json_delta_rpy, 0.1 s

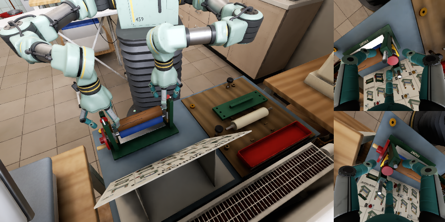R 544 -196 902, 0 0 -100, -33 94 0, 67, tips 0 -42 147, 36 21 147, -36 21 147. L 465 23 901, 0 0 -100, -34 94 0, 66, tips 0 41 146, 36 -21 147, -35 -21 146. Base. Camera 938 -23 1369, -66 7 -75, 13 99 -2

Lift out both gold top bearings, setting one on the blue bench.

{"right": {"position": {"x": -0.1, "y": -0.5, "z": -6.6}}, "left": {"position": {"x": 0.4, "y": 0.1, "z": -7.3}}}
